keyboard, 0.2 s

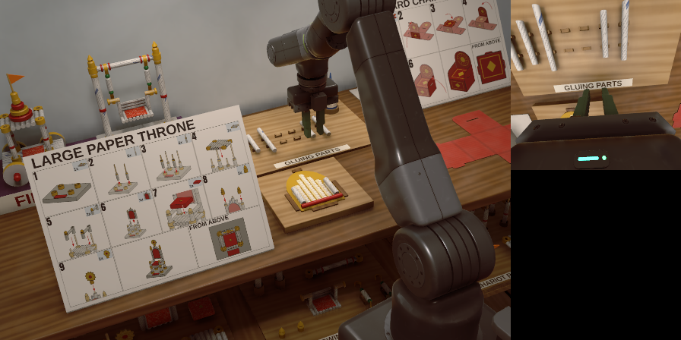R 81 772 1279, 0 100 0, 94 0 34, 22. Base. Camera 1628, -4 56 82, 100 8 0

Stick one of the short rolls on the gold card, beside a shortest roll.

> a8 w46
